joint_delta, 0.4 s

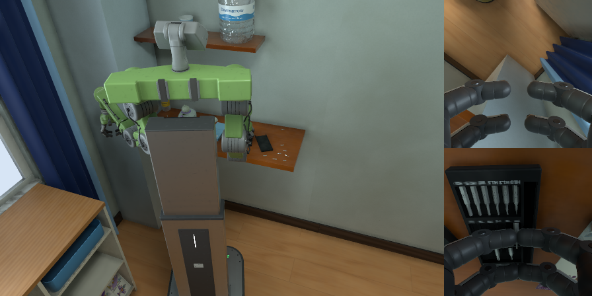R joints 6 -19 43 81 148 103 58, 517 -246 936, 34 -4 -94, 11 99 0, 0, tips 18 -8 130, 18 6 131, -18 6 130, -18 -6 130. L joints 45 -16 75 59 105 165 -11, 368 484 1070, 1 0 -100, -34 94 0, 14, tips 18 15 131, 18 -14 130, -18 -14 130, -18 15 130. Torso joints 837. Base. Camera -1094 -211 2093, 79 5 -61, 3 -100 -4

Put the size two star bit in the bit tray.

R499499500501500500501507t500495500i500506500m500505500r500495500 L500500500500500500500501t500500499i500500500m500500500r500500500 B500500500
